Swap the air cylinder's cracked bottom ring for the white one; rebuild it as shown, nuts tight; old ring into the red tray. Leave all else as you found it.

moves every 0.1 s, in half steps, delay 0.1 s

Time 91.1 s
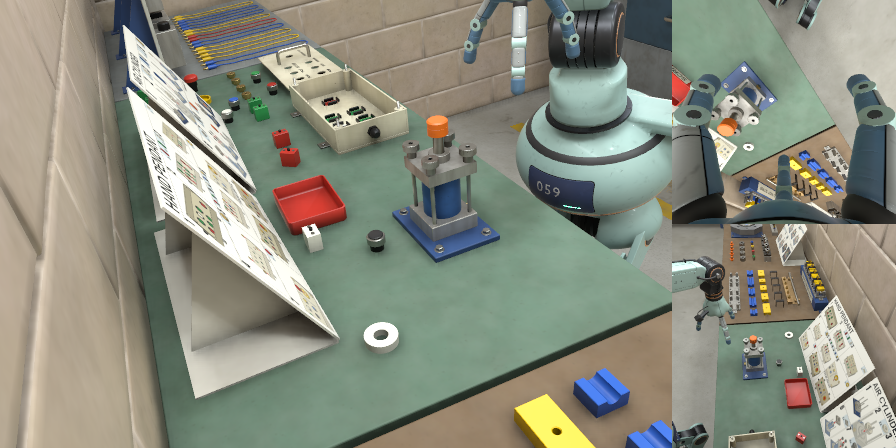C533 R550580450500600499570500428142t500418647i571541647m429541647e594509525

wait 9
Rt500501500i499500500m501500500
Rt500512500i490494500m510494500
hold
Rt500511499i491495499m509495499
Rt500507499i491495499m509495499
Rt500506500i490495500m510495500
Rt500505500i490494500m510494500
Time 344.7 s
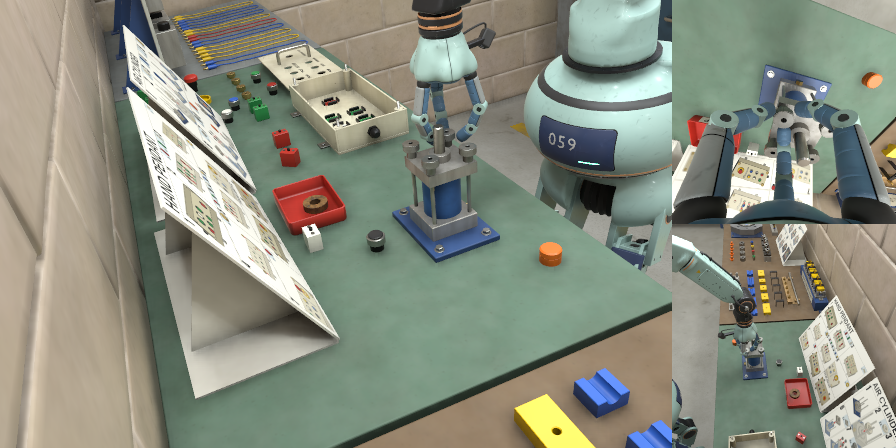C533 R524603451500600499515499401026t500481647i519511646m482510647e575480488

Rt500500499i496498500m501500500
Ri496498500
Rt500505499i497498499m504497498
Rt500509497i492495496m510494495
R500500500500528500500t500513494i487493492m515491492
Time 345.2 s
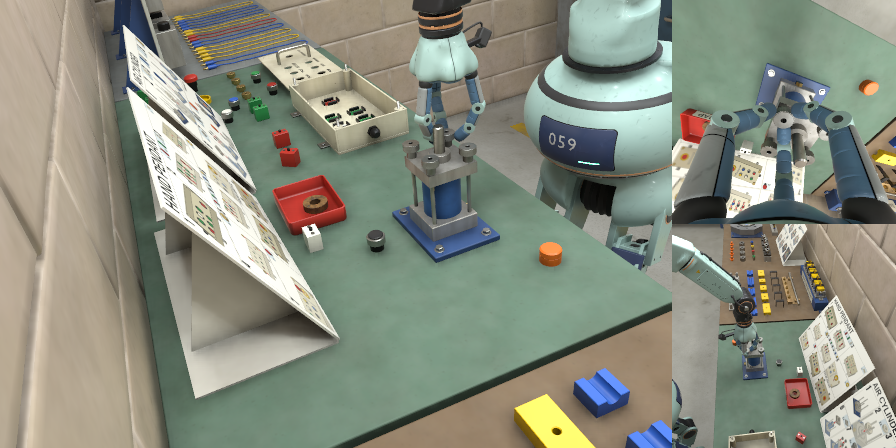C533 R524603451500600499519499402021t500482647i516509647m483509647e575480488

R500500500500572500500t500513494i486492492m516491492
R501498499500600500500
R501498499500608500500t500513494i485492492m516490491
R500498500500608500500t500515493i483491490m518488489
R500498500500608500500t500516492i482490489m519488488
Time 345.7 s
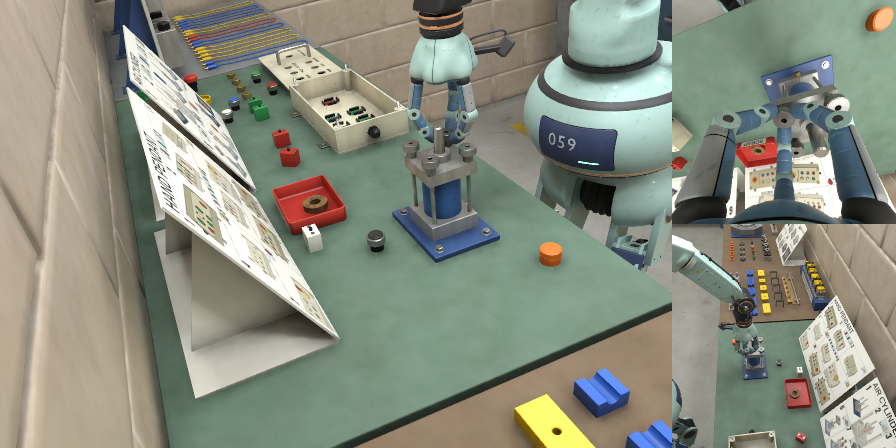C533 R524603451500600499446499416019t500483646i515508646m485510646e575480488

R500498500500580500500t500508497i491495496m509494496
R500498500500536500500t500499500i501500500m499500500
R500498500500482500500t500497500i502501500m498501500
R500500500500430500500t500496500i503502500m496502500
R500500500500400500500t500496500i503502500
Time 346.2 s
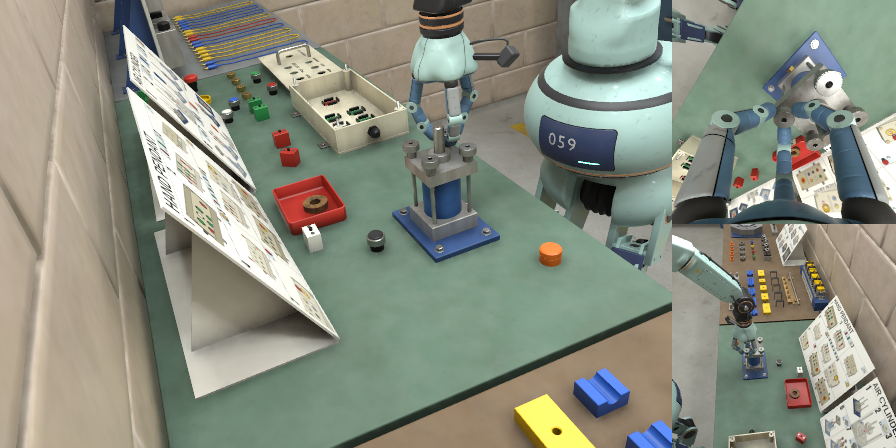C533 R524603451500600499423499436023t500481647i517509646m483510647e575480488

R500500500500392500500
R500500500500392500500
R500500500500394500500t500501500i499500500m501499500
R500500500500422500500t500506500i495498500m504497500
R500500500500464500500
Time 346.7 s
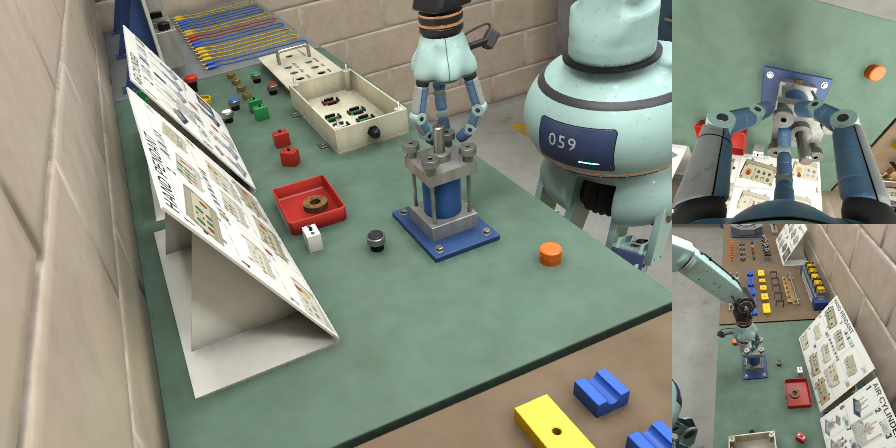C533 R524603451500600499509499400028t500478647i519511647m481511647e575480488

Rt500506500i496498500m505497500
Rt500500499m501500500
R500500500500528500500t500508496i492495495m509495495
R500502500500572500500t500514493i484490490m517490490
R500500500500598500500t500519491i478488486m522487486
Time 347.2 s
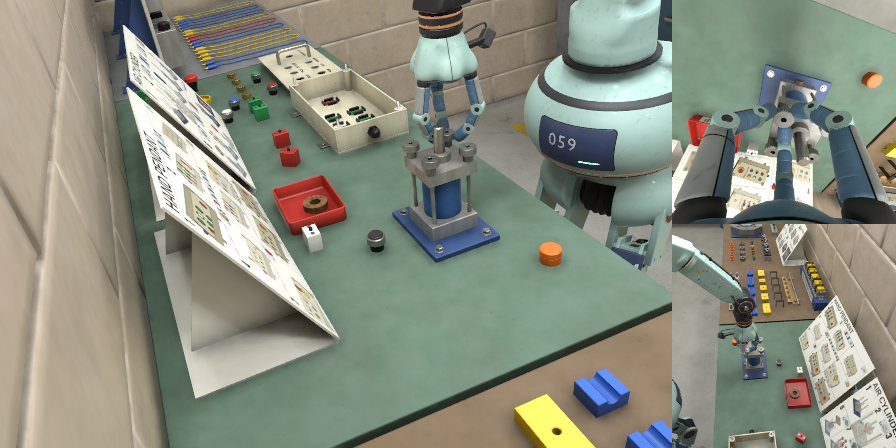C533 R524603451500600499510499401021t500482647i516509647m484510647e575480488

R500498500500606500500i479489487m520487487
R500500500500608500500m520486487
R501500499500606500500t500516492i480490488m518486488
R500498500500580500500t500508496i490495495m509493495
R500498500500538500500t500499500i501500500m500501500
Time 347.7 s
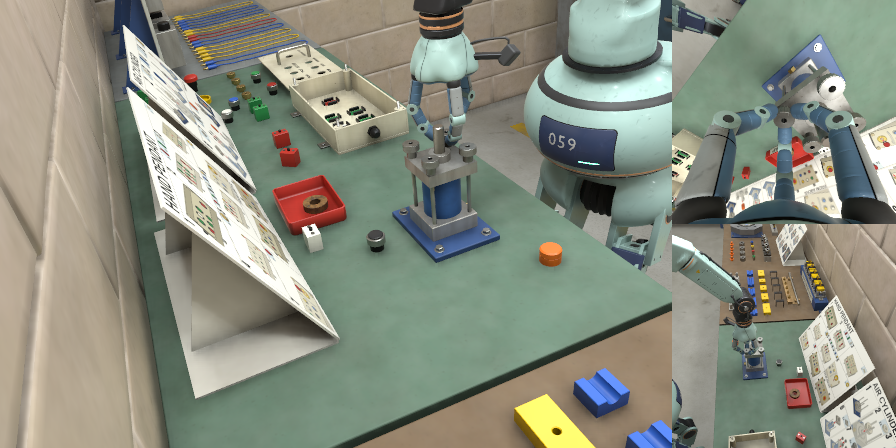C533 R524603451499600499419499441018t500483646i515508646m485510646e575480488

R500500500500482500500t500498500i502501500m498502500
R500500500500430500500t500496500i503502500m497502500
R500500500500400500500i503502500m497502500
R500500500500392500500t500497500
R500500500500390500500t500498500m499500500
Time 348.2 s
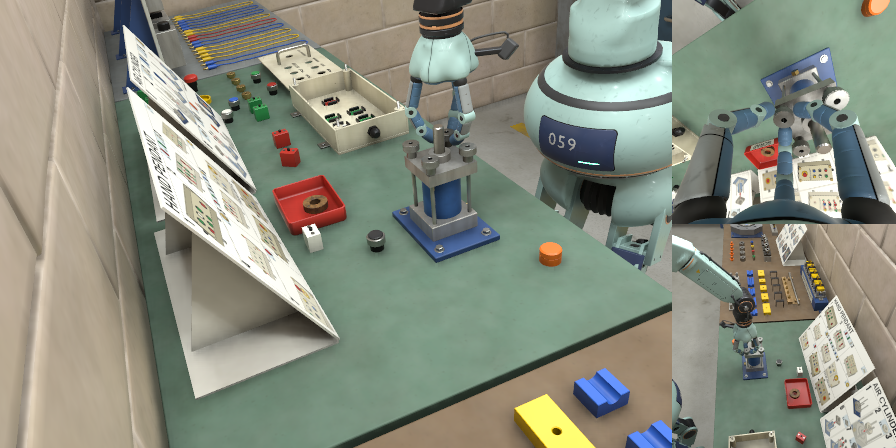C533 R524603451500600499453499412027t500479647i519511646m482512646e575480488

R500500500500394500500t500501500i499500500m500498500
R500500500500424500500t500505500i496498500m504496500
R500500500500464500500
R500500500500490500500t500505500i496498500m504497500
Rt500499500i496498500m500500499
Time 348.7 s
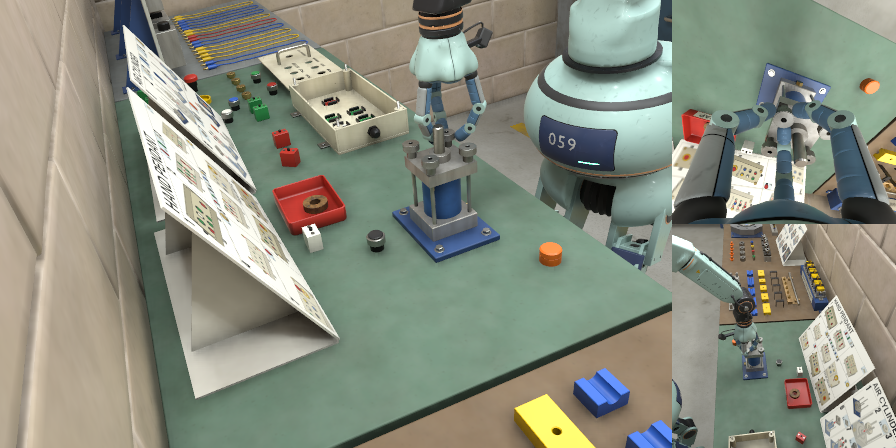C533 R524603451500600499518499402022t500481647i517510646m483510647e575480488

R500500500500528500500t500505498i495497498m506497497
R500500500500572500500t500511495i488492493m514492493
R500500500500600500500t500514493i485492491m516490491
R500500500500606500500i484492491m516489491
R500500500500606500500t500514493i482492490m517488490
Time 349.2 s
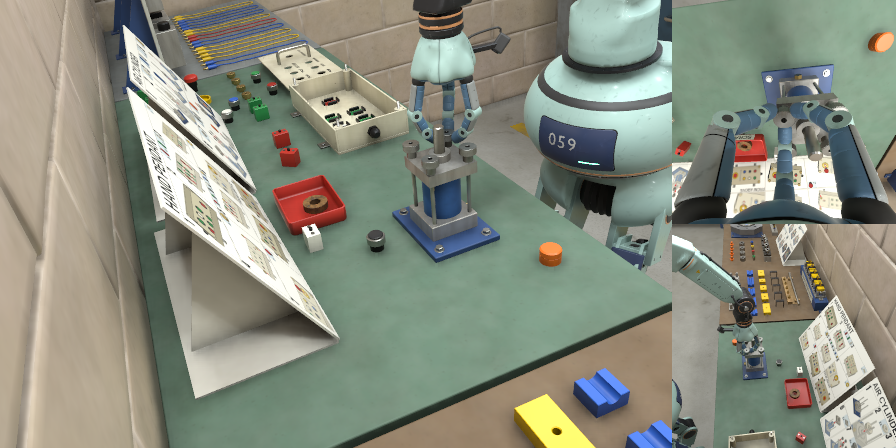C533 R524603451500600499464499407019t500483646i515508646m485510646e575480488

R500498500500606500500t500515493i481491489m518487489
R500498500500578500500t500507497i491496496m509494496
R500500500500538500500t500499500i501500500m499500500
R500500500500482500500t500498500i502501500m498501500
R500500500500430500500t500496500i503503500m496502500
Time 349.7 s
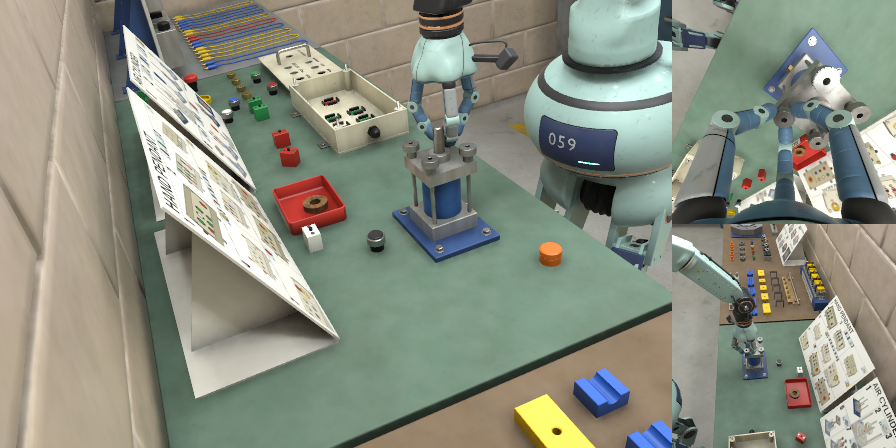C533 R524603451499600499415499447021t500482646i517508646m485511646e575480488

R500500500500400500500
R500500500500392500500i502501500
R500500500500390500500t500498500i502501500
R500500500500394500500t500501500i499500500m500498500
R500500500500422500500t500505500i496498500m503496500
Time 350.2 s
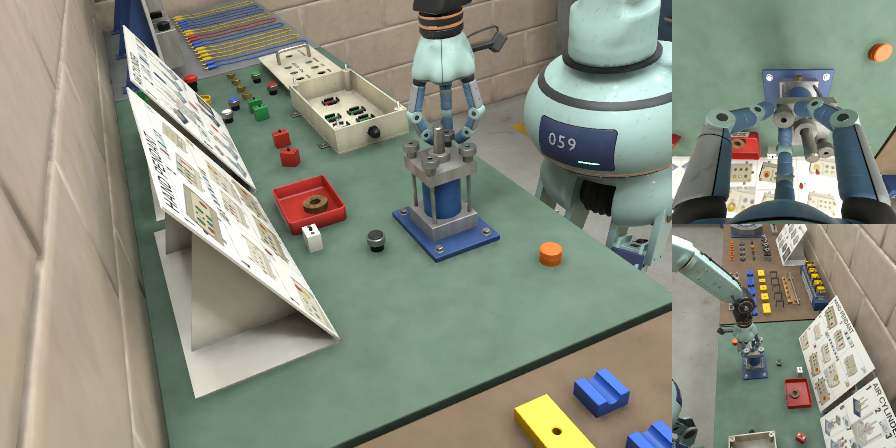C533 R524603451500600499492499400029t500478646i520510646m481512646e575480488

R500500500500462500500t500505500i496498500
Rt500505500i496498500m504497500
Rt500499500i496498500m501500500
R501500499500528500500t500505498i494497497m506497497
R501500499500570500500t500511494i486492492m514492492
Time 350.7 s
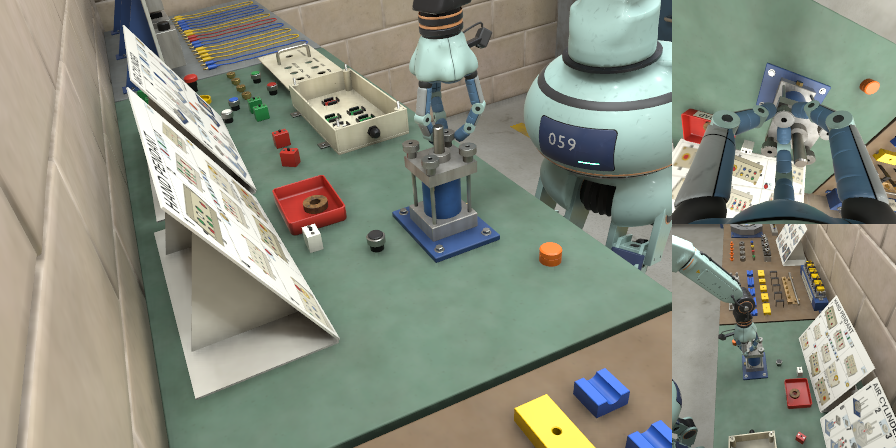C533 R524603451500600499515499401022t500481647i516509647m483510647e575480488

R500500500500600500500t500518491i480489487m521488487
R500500500500608500500m520487487
R500498500500608500500i480491488m519486488
R500498500500608500500i479492488m517485488
R500498500500578500500
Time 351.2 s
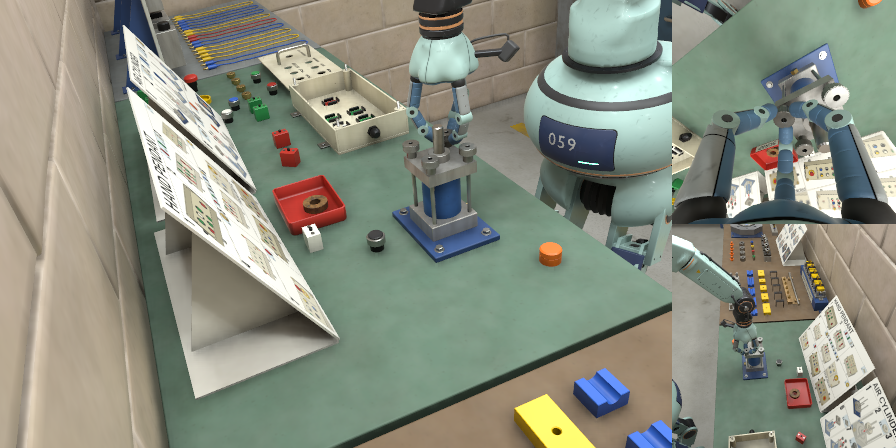C533 R524603451499600499431499428018t500483646i516506646m486511646e575480488

R501498499500536500500i478493488m517484488
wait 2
Ri478494488m516483488
Rt500516492i480492488m517485488
R500498500500502500500t500508497i489497496m508492496
Rt500499500i501500500m500501500
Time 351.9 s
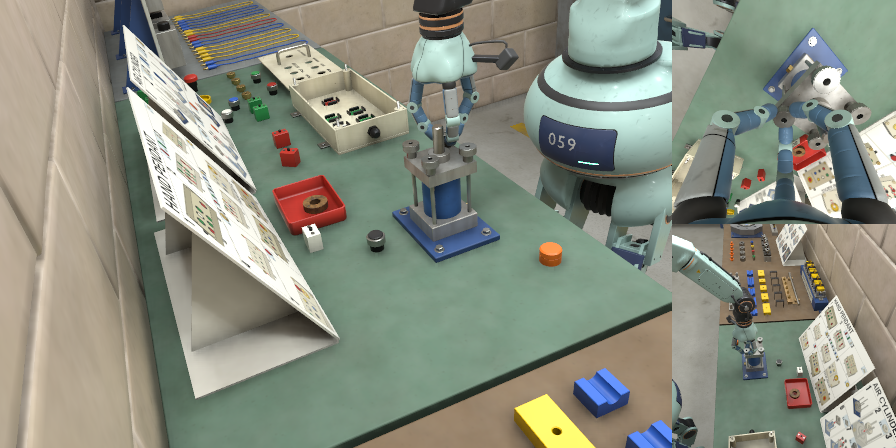C533 R524603451499600500415499448018t500483646i516506646m486511646e575480488

R501498499500474500500t500498500i502501500m498501500
R501500499500430500500t500496500i503502500m496502500
R501500501500400500500
R501500501500394500500
R500500500500394500500i501502500m499500500
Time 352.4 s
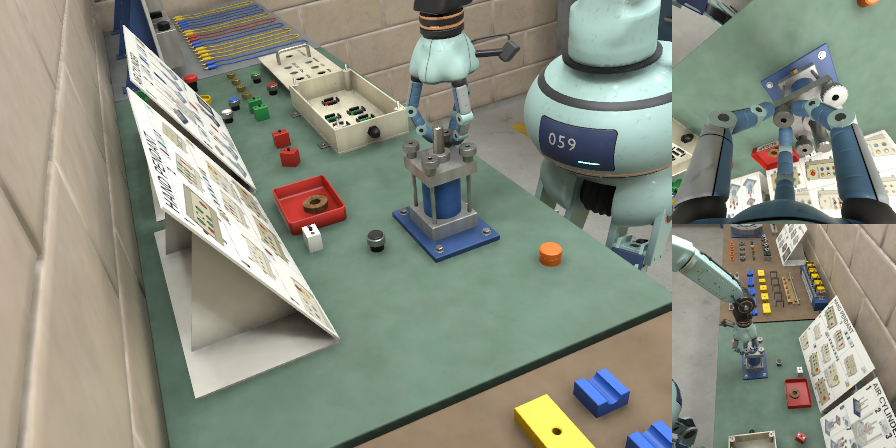C533 R524603451499600499445499416026t500479646i519508646m483513646e575480488

R500500500500394500500t500501500i498502500m499498500
R500500500500420500500t500505500i495500500m503496500
R500500500500462500500
Rt500505500i496498500
Rt500499500i496498500m499500500
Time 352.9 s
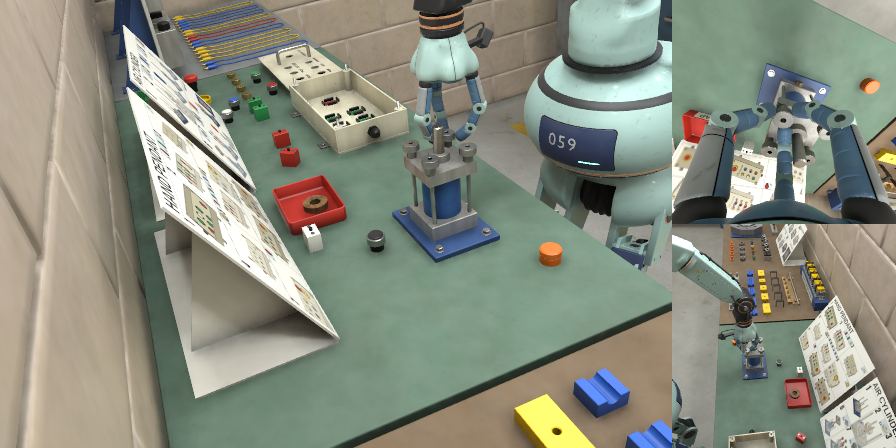C533 R524603451500600499518499402022t500481647i516509647m483510647e575480488

R500500500500528500500t500505498i495497498m505496498
R500500500500570500500t500511495i487493493m514491493
R500500500500600500500t500514494i485492491m516490491
R500500500500608500500i484494491
R500500500500606500500i483498492m512485492
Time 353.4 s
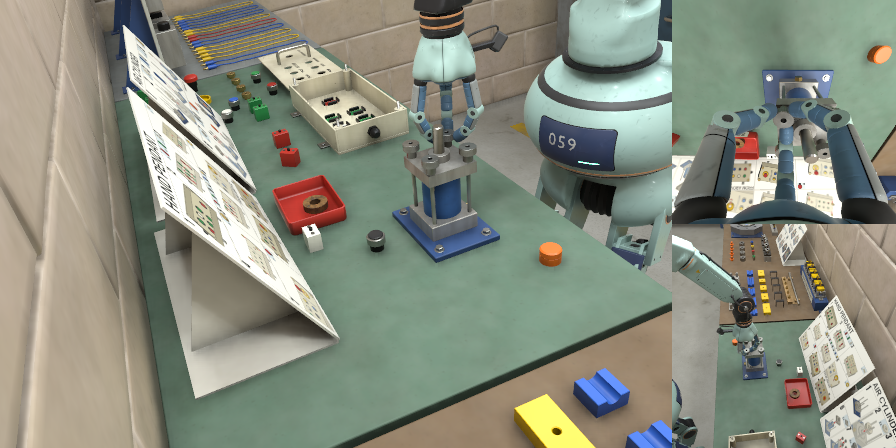C533 R524603451500600499484499401019t500482646i516506646m485512646e575480488

R499500499500606500500t500513494i480499491m512482491
R497498500500580500500t500514492i478500489m512478489
R499498501500538500500t500516492i477501489m512475488
Rt500516491i477502489
Ri476503490m510473488
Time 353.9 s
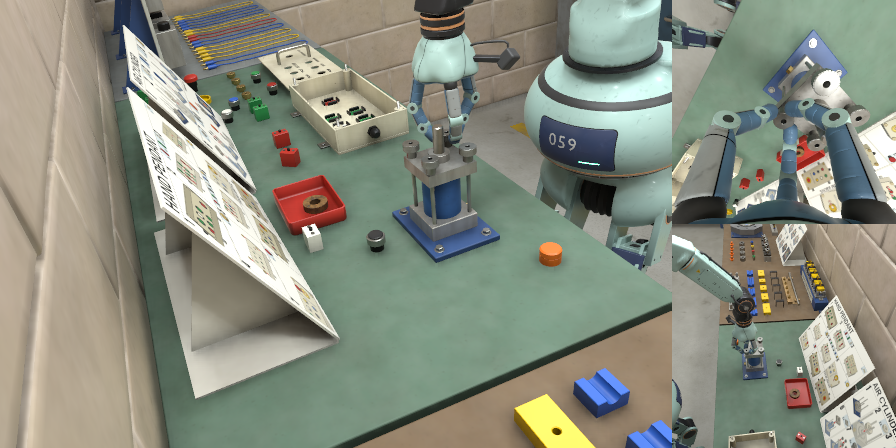C533 R524604451499600500415499448017t500484646i515501645m490516645e575480488

Rt500515492i478502490m511474488
Rt500507497i491499496m506488495
Rt500499500i501500500m500501500
Rt500498500i502502500m498501500
Rt500496500i503503500m495502500
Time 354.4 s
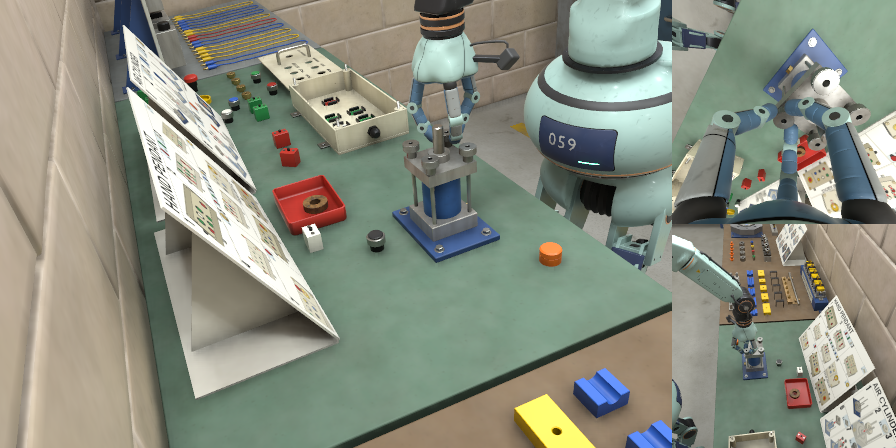C533 R524603451499600500415499448021t500482646i517500645m490517645e575480488

R499484501t500494500i504507500m492500500
R499460501i505508501m491498501
R500446500500498500500i503509501m494496501
R501446499500494500500t500498500m496497501
R502456496500482500500m498498501
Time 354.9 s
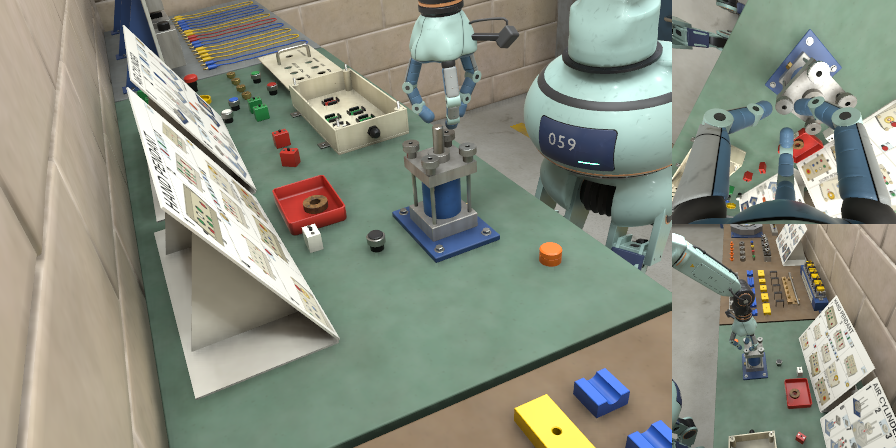C533 R524596451499600499415499448032t500476646i522509646m481515646e579478491

R502468493500470500500
R503480489501464499500m499499500
R503484486500462500500
R506488486500462500500
R506492486500464500500
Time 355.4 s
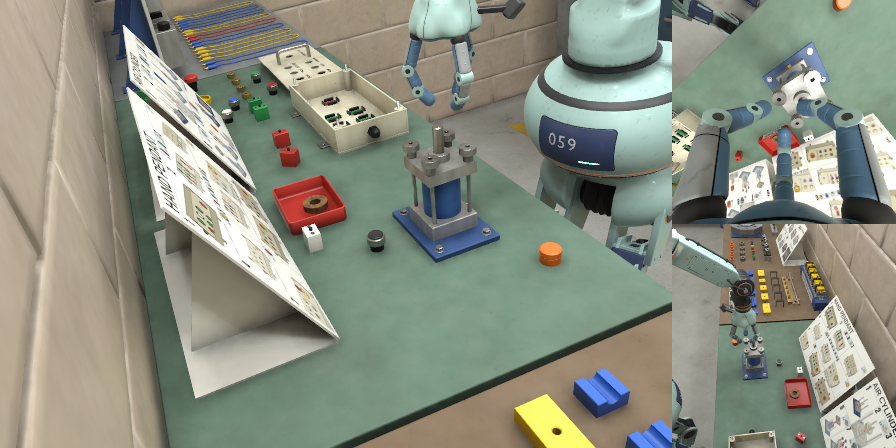C533 R525587448499600499435499424035t500475646i522512646m478513647e583476493

R506494483500464500500
R506496483499462499500
R506498483499462499500
R505498485500462500500
R505500485500462500500
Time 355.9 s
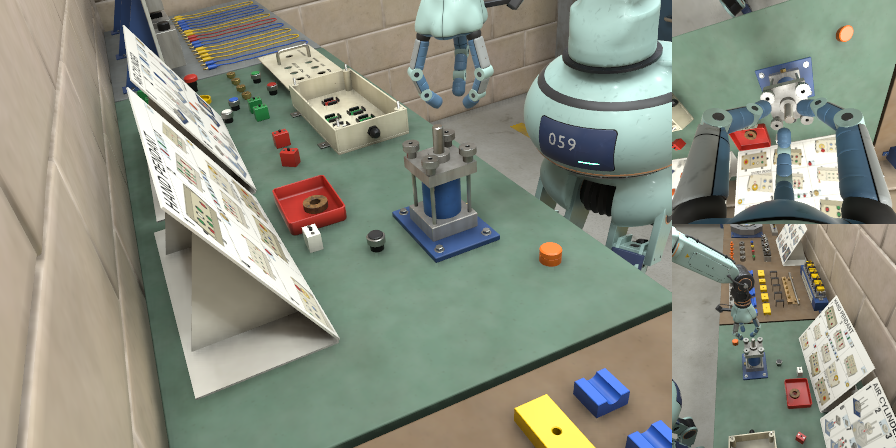C533 R527586444500600499465499406035t500475646i522512646m478513647e583476492

R508502485500462500500
R508504485500462500500
R505504485500462500500
R505508485500464500500
R505510485500464500500
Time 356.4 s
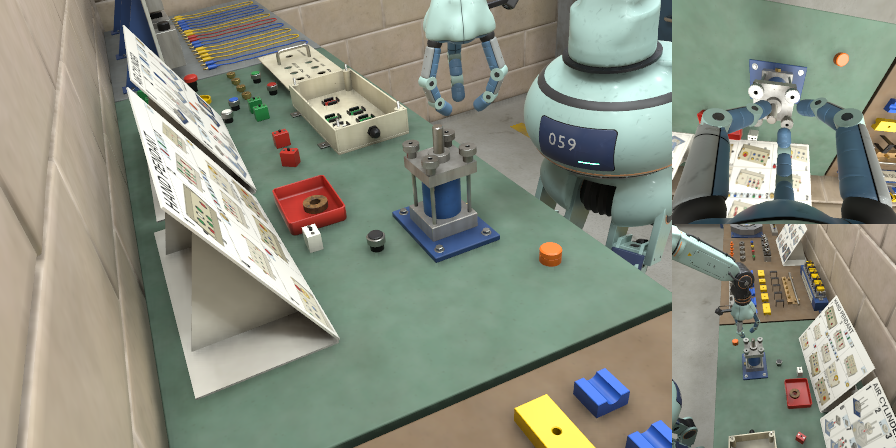C533 R528587440500600499500499400035t500475646i522512646m478513647e582477490

R506516486500462500500
R505520490500462500500
R503536494500472500500
R502554496
R500558497500496500500
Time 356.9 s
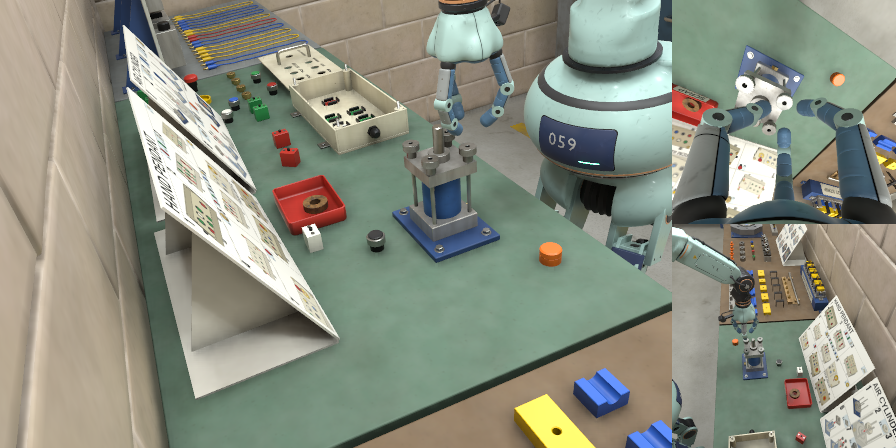C533 R529594437500600500530500405035t500475646i522512646m478513647e580479486

R500550500t500501500m501499500
R500532500499472501500t500504500i496499500m504497500
R501514501497430500500
R501502501500432500500t500504500i496498500m504498500
R500500500500466500500t500504500i497498500m505498500
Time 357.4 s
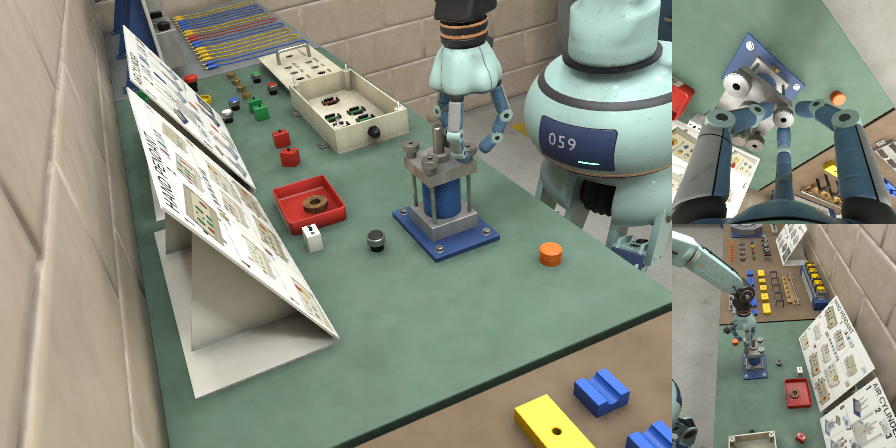C533 R529603437500600499558499419028t500478646i519511646m481511647e575482482

R500500500500490500500t500504500i497498500m505498500
Rt500502500i497498500m505497500
Rt500499500i497498500m500500499
Ri499499500
Rt500506498i495497498m508495496
Rt500511496i489494494m514491493
R500500500500510500500t500508497i492496496m511493495
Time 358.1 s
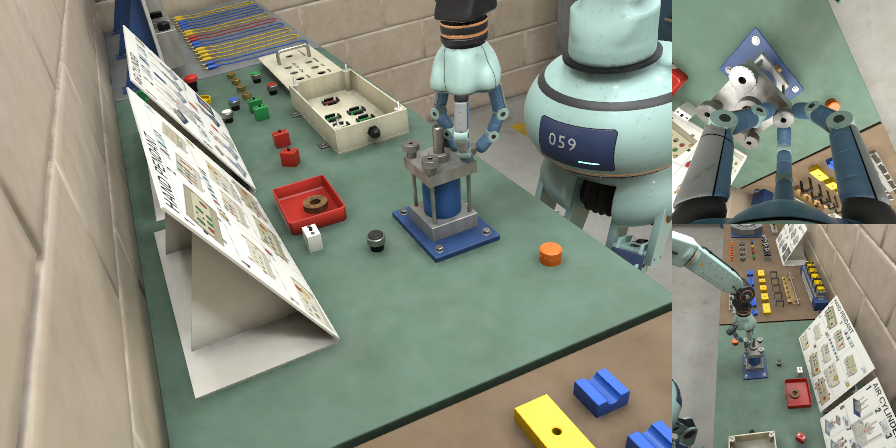C533 R529603437500600499565499424022t500481646i516509646m483510647e575482482

R500500500500550500500t500509496i490494494m514492493
R500500500500588500500t500511495i487493493m516491492
R500500500500604500500i486493492m516490491
R500500500500608500500t500513494i484492491m518488490
R501500501500606500500t500515492i481491489m519487488
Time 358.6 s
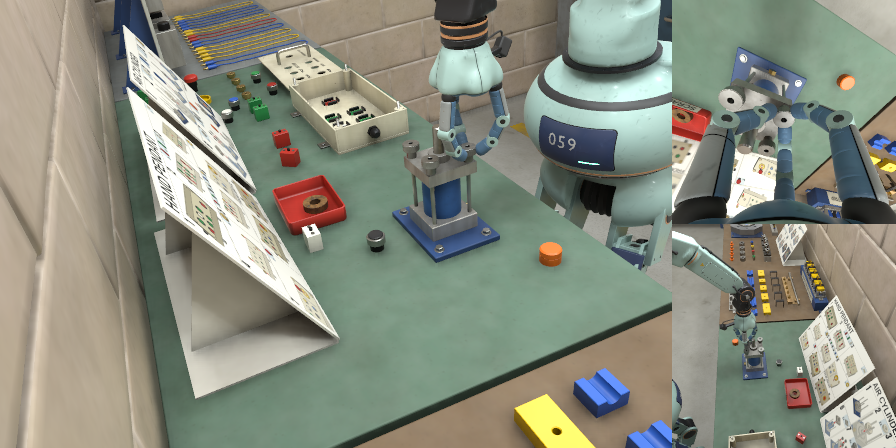C533 R529603437500600499516499401019t500482646i515508646m486510646e575482482

R501500501500596500500t500511495i486493493m515490492
R500498500500560500500t500503499i496498498m504497498
R500498500500512500500t500498500i501500500m499501500
R500500500499454499500t500496500i503502500m497502500
R500500500499412499500t500496500i503502500m497502500
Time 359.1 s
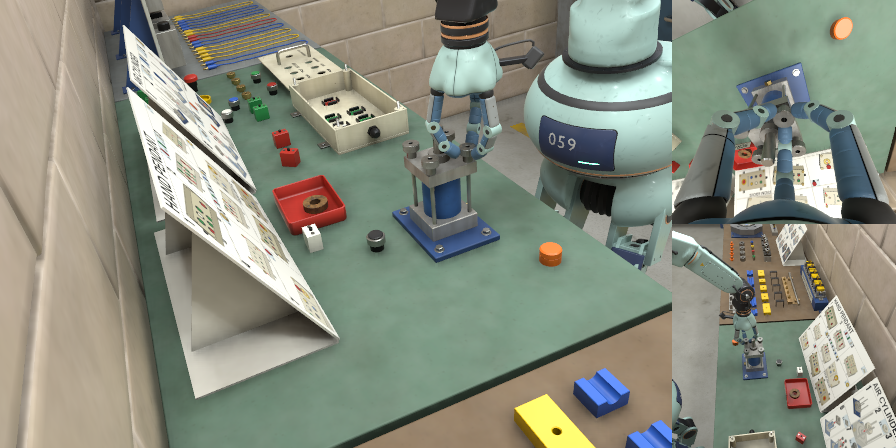C533 R529603437499600499453499412021t500481646i517508646m485510647e576482482

R500500500500394500500
R500500500500392500500m498501500
R500500500500392500500t500499500i501501500m498500500
R500500500500404500500t500505500i496499501m504496500
R500500500500442500500t500505500i496499501m504496500
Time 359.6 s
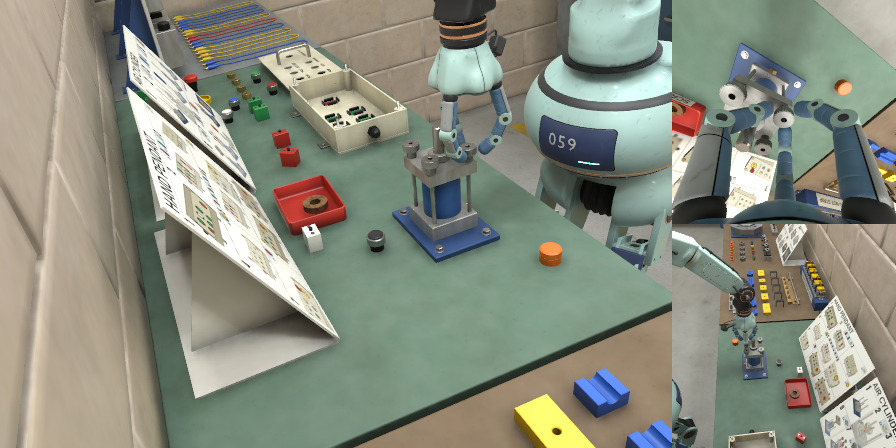C533 R529603437500600499543499410029t500478646i519511646m481512647e575482482

Ri496498500m505497500
R500500500500496500500t500499500i495497500m501499500
R501500501500508500500t500504498i495497497m506497497
R500500500501548501500t500511495i487492493m514492492
R500500500501590501500t500516493i482489489m521488488
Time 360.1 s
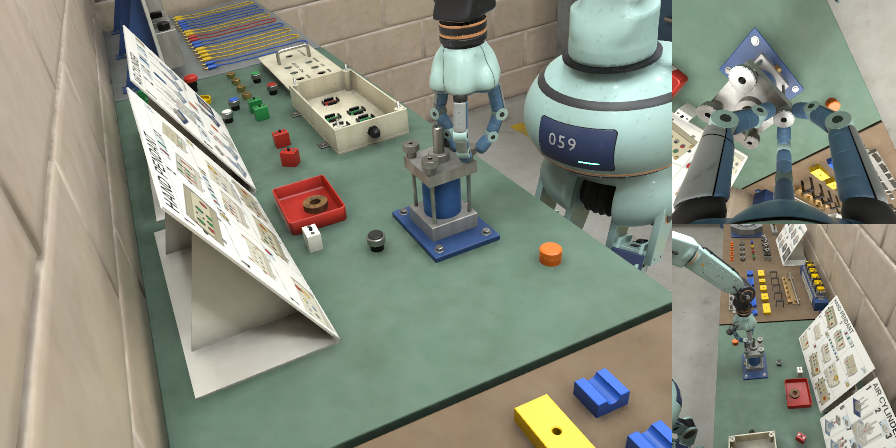C533 R529603437501600499565499424022t500480647i516510647m484509648e575482482

R500500500500606500500t500512495i485492492m516489491
R501500501500606500500t500513494i482492490m517488490
R501500501500608500500t500515493i480491489m518487488
R500500500500598500500t500511495i485493492m514490492
R500500500500560500500t500503499i496497498m504497498
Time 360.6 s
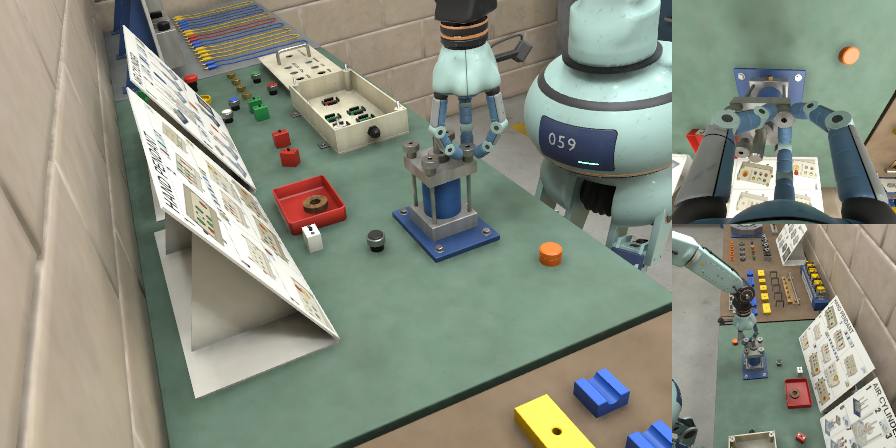C533 R529603437500600499476499403018t500483646i515508646m486510647e575482482

R500500500500512500500t500498500i501500500m499501500
R500500500500454500500t500496500i503501500m497502500
R500500500500412500500t500496500i504502500m497502500
R500500500499394499500t500497500
R500500500499392499500t500499500m498501500
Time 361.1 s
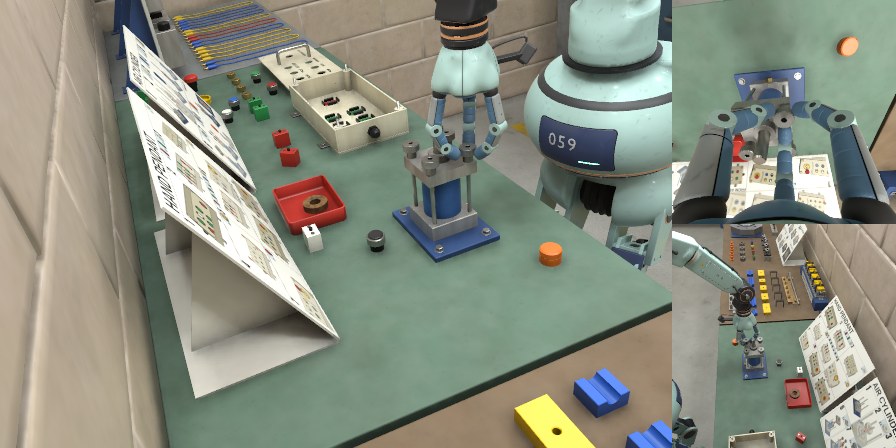C533 R529603437500600499474499403024t500480646i518509647m483511647e575482482

R500500500500392500500t500499500i501501500m498500500
R500500500500404500500t500504500i495498500m504496500
R500500500500440500500i495498500
Rt500504500i495498500
R500500500500496500500i495498499m501499499
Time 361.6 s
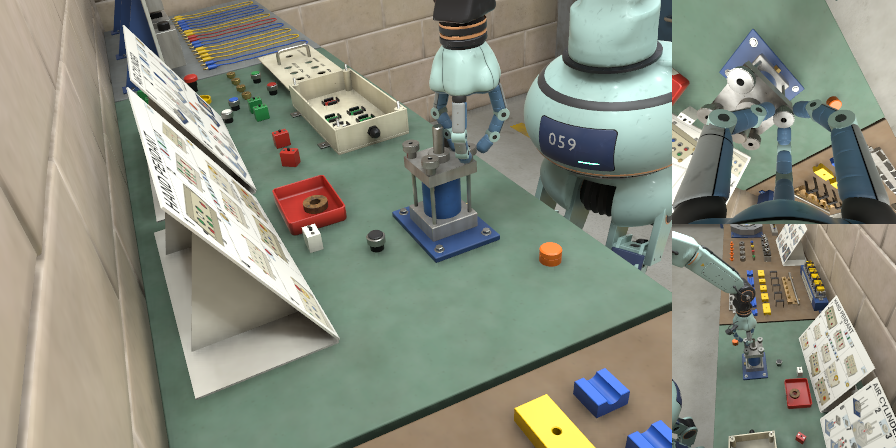C533 R529603437501600499564499423023t500480646i517509647m483510647e575482482

R500500500500508500500t500504498i493496497m507496496
R500500500500548500500t500511495i486492492m516491491
R500500500501590501500t500514493i482489489m520489489
R500500500501606501500t500511495i485492492m516490492
R501498501500606500500t500512494i482492490m516489490
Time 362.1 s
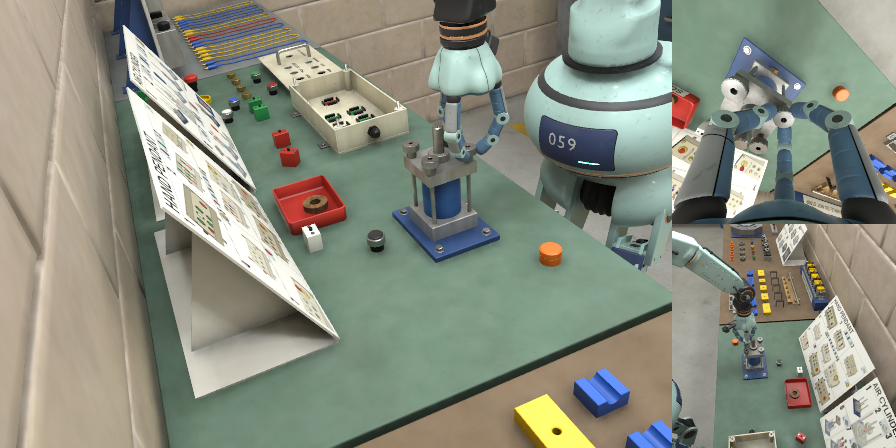C533 R529603437500600499535499406019t500482646i516508646m486509646e575482482

R501498501500608500500t500514493i480491488m518487489
R501500501500598500500t500510495i485493492m514490492
R501498501500562500500t500503499i496498498m504497498
R501498501500514500500t500498500i502500500m499501500
R500500500500456500500t500496500i503501500m497502500
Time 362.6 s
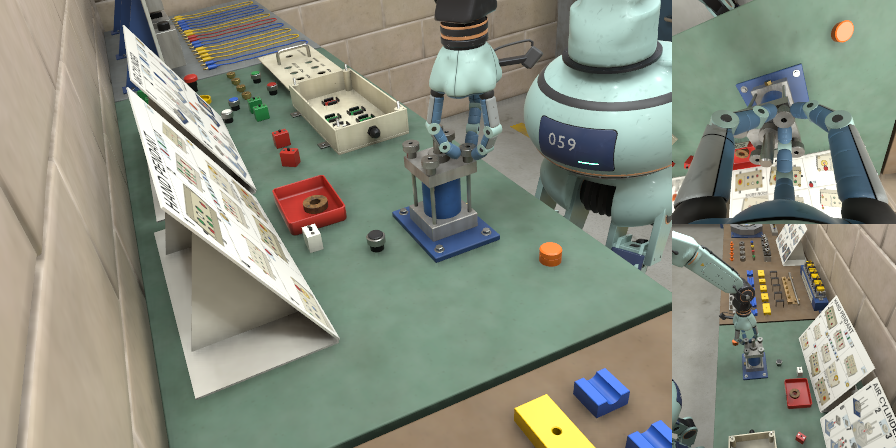C533 R529603437500600499453499412019t500482646i516508646m485510647e575482482

R500500500500412500500t500496500i503501500m497502500
R500500500500392500500t500497500
R500500500500390500500t500499500i502502500m498501500
R500500500500392500500m498500500
R500500500500402500500t500503501i495499500m504496500
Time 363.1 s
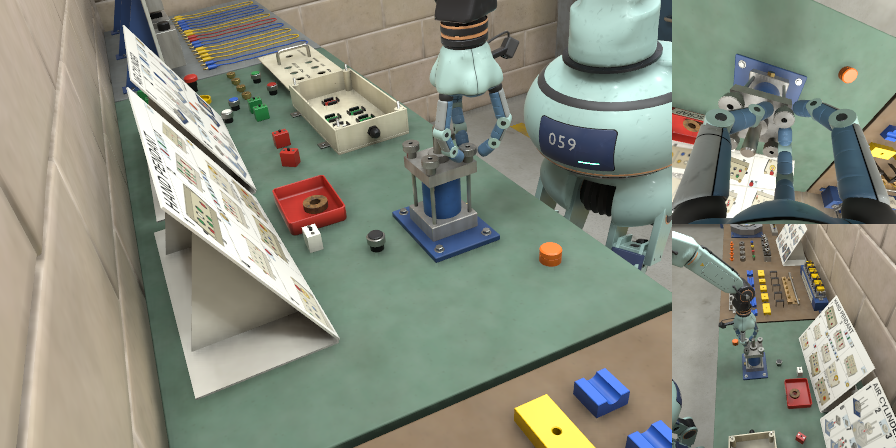C533 R529603437500600499523499403028t500478646i520509647m482512647e575482482

R500500500500442500500i495499500m504496500
R500500500500478500500t500504501i495498500m505497500
Rt500505500m501499500
R500500500500510500500t500501499i499499499m502499499
R500500500500550500500t500507496i490495495m511494494
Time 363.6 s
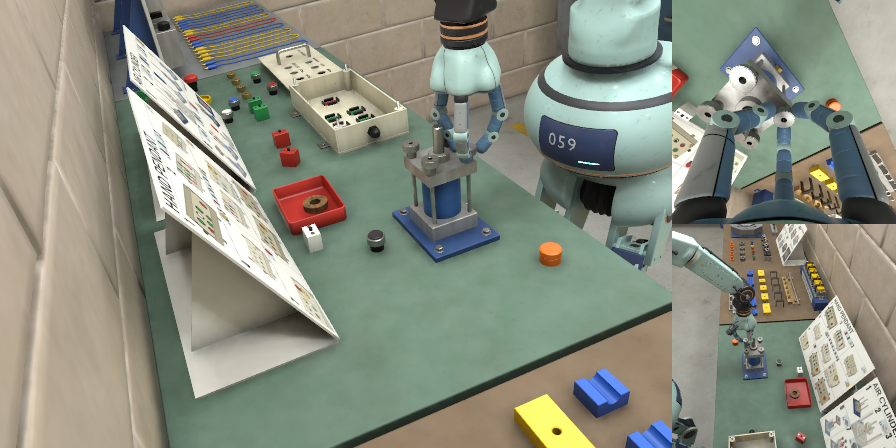C533 R529603437500600499565499424022t500481647i517509647m483510648e575482482

R500500500500588500500t500513493i483490490m518489489
R500500500500606500500i482491491m518488490
R500498500500610500500t500514494i481491490m519488489
R501498501500608500500t500515493i479490488m520487488
R501498501500598500500t500512495i484493492m515490492
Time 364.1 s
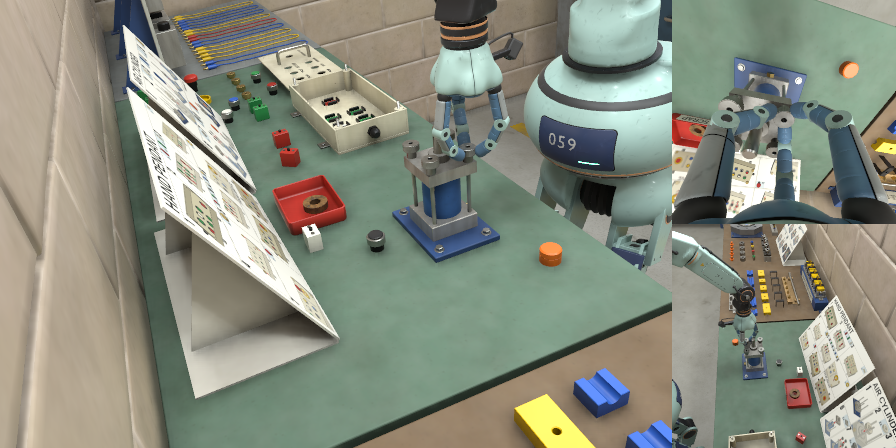C533 R529603437500600499496499400019t500483646i516508646m486509646e575482482

R500498500500558500500t500503499i495498498m504497498
R500500500500512500500t500498500i501500500m499500500
R500500500500454500500t500496500i503502500m497501500
R500500500500412500500t500496499i503502499m497502499
R500500500499394499500
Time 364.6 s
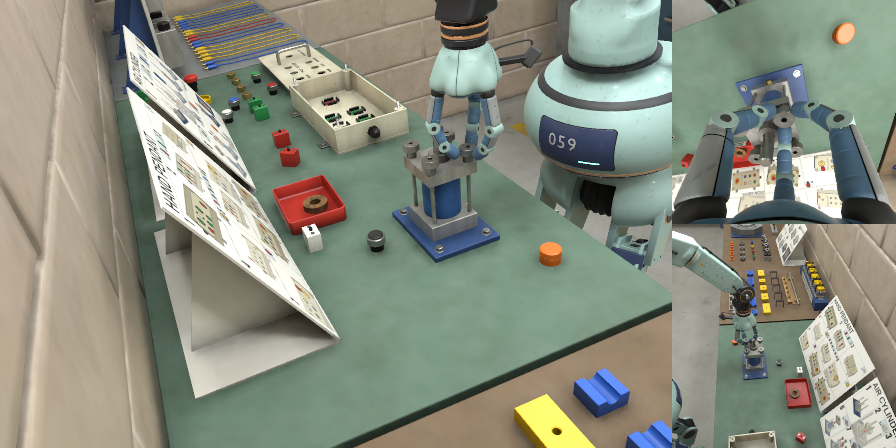C533 R529603437499600499465499406023t500480646i517509647m483510647e575482482

R500500500499392499500t500499500i502501500m498502500
R500500500500394500500m498501500
R500500500501404501500t500503501i497499501m503497501
R500500500500440500500m503497500
R500500500500478500500t500504500i496498500m504497500
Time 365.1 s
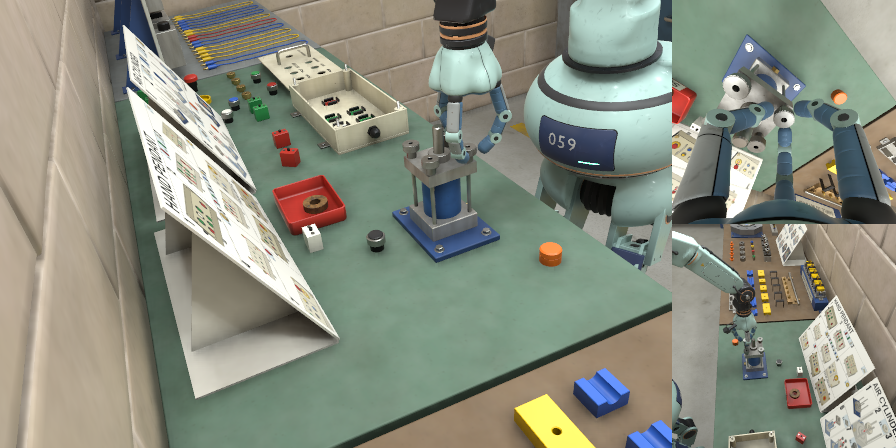C533 R529603437500600499557499418028t500478646i519510646m481512647e575482482

R500500500500496500500t500505500i495498500m505497500
R501500501500510500500t500501499i498499499m502499499
R500500500500550500500t500507497i490494495m510494495
R500500500500588500500t500513493i482490489m518489489
R500500500500606500500t500515492i480490488m519487487
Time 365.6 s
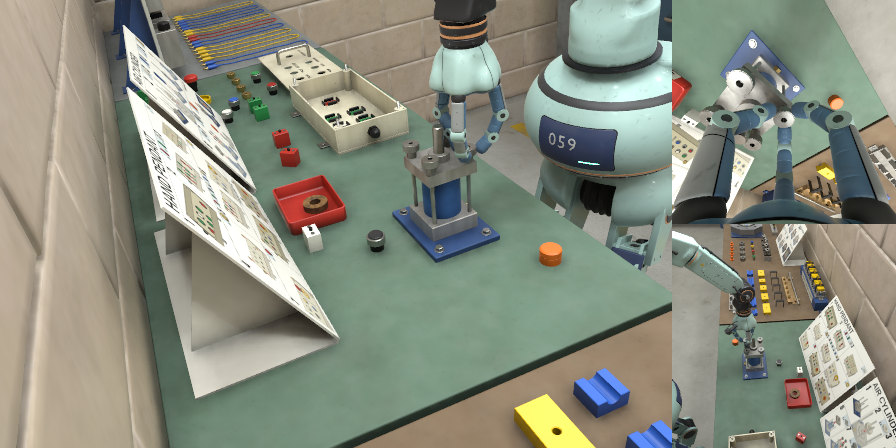C533 R529603437500600499552499415021t500482646i516508647m484510647e575482482

R500500500500608500500t500516491i479490487m520486486
R500498500500608500500t500516492
R500498500500596500500m519486487
R501498501500558500500
hold
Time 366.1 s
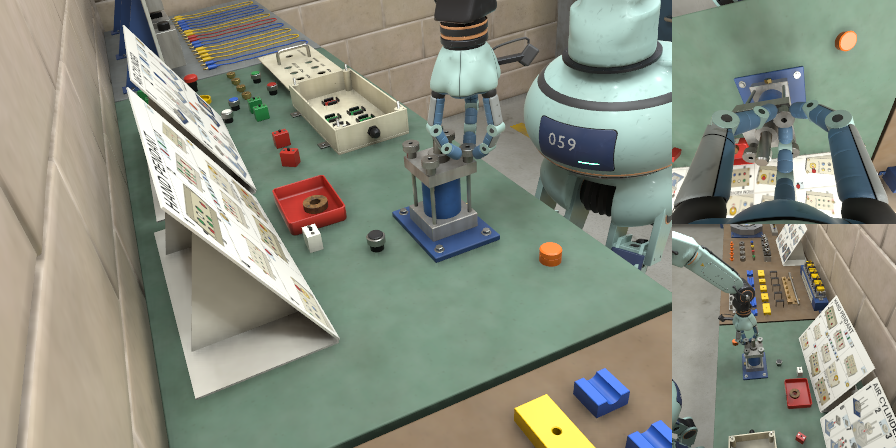C533 R529604437500600499460499408018t500483646i516507646m486510646e575482482

Ri478492487m518485487
R500498500500500500500
Rt500511495i484494492m513489492
R500498500500502500500t500503499i495498498m504497498
R500498500500492500500t500499500i501500500m499501500
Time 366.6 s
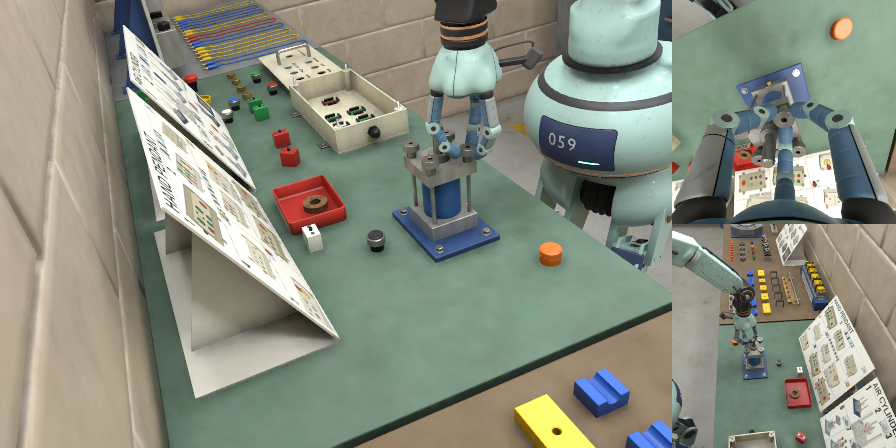C533 R529603437500600499452499412018t500483646i516507646m486510646e575482482

R501498501500452500500t500497500i503502500m497502500
R500500500500412500500t500497500
R500500500500394500500
R500500500500392500500i502501500m498501500
R500500500500392500500t500499500i501502500m498500500
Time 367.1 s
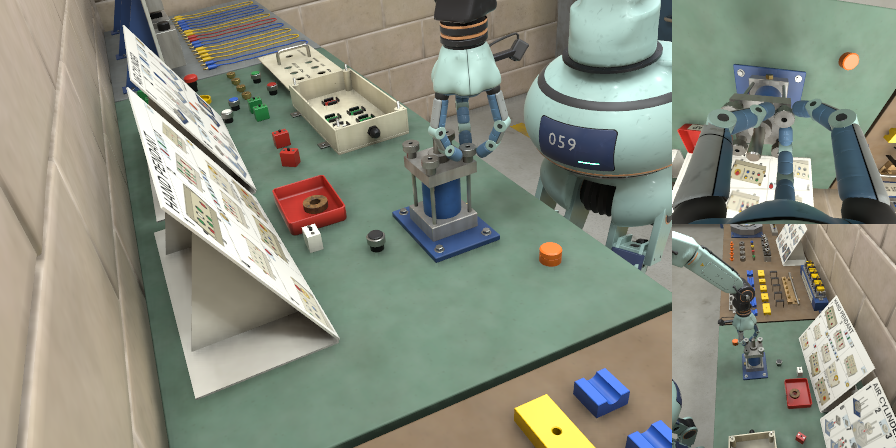C533 R529603437500600499494499400025t500479646i519509646m483512646e575482482

R500500500500402500500t500504500i496499500m502496500
R500500500500442500500i496499500
R500500500500480500500i496499500
R500500500500496500500t500499500i496498500m499500500
R500500500500510500500t500504498i494497497m506497497
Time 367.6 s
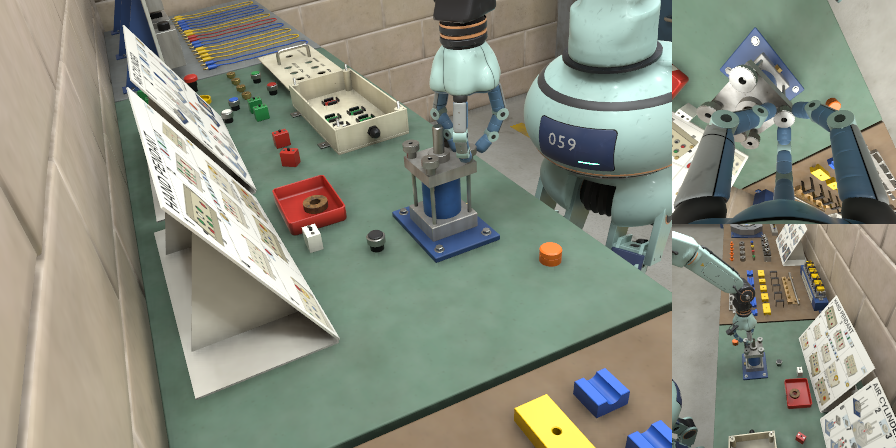C533 R529603437500600499565499424022t500481647i517509647m483510647e575482482

R500500500500550500500t500511495i487492493m514492493
R500500500500588500500t500513495i486492492m516491492
R500500500500606500500m514490492
R501500501500608500500t500511495i485495492m512489493
R503500500500606500500i484496492m511488493
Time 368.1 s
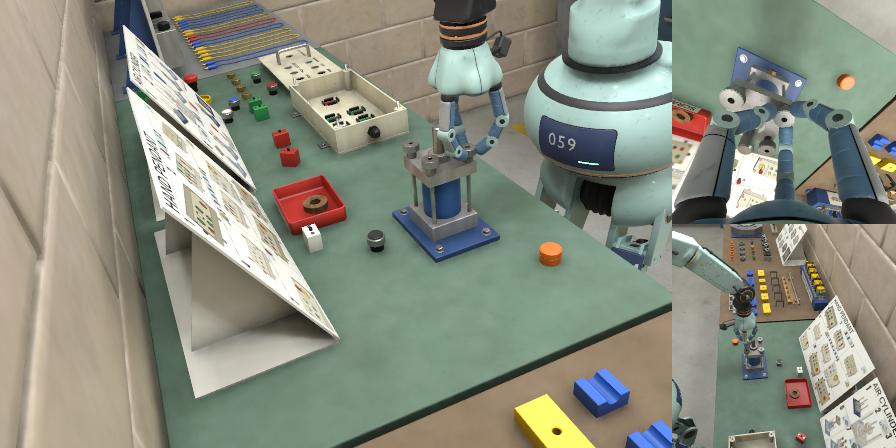C533 R529603437500600499515499401019t500483646i517506646m487511646e575482482

R501500499500596500500
R500500500500560500500t500512494i482495491m513486491
Rt500514493i480495490m514484490
Rt500516492i477495488m516482488
Rm515481488
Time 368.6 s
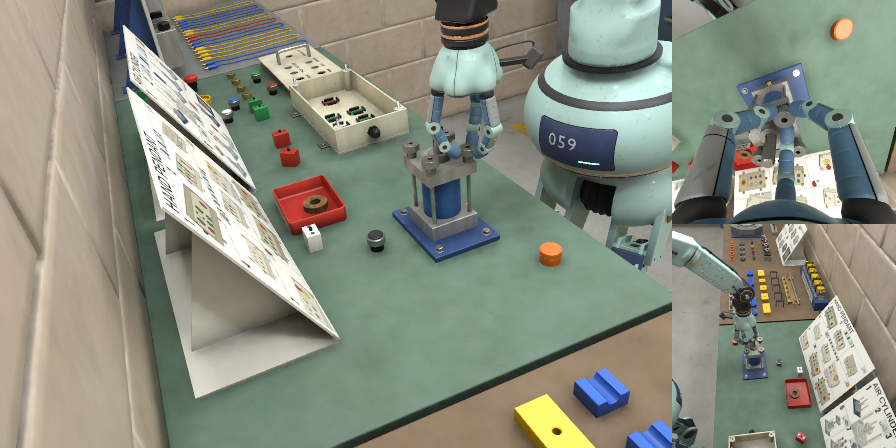C533 R529603437499600499452499412019t500483646i516505645m487512646e575482482

Rt500511495i485495493m512487492
R500500500500502500500t500503498i495499498m503496498
R500500500500494500500t500499500i501501500m499501500
R500500500500454500500t500497500i503502500m497501500
R500500500500412500500t500497500i503502500m497501500
R500500500500394500500
